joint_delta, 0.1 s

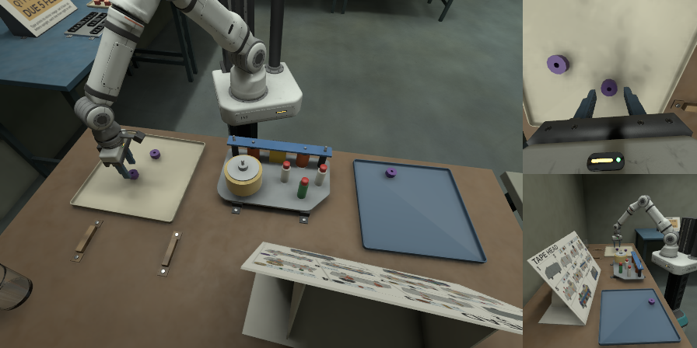R joints 56 37 99 0 44 -135, 368 -462 59, 0 0 -100, 98 -19 0, 49. Torso joints 585. Base. Camera 980 -186 721, -59 16 -79, 24 97 2

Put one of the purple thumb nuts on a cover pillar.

R500509505500486500500 B500500500
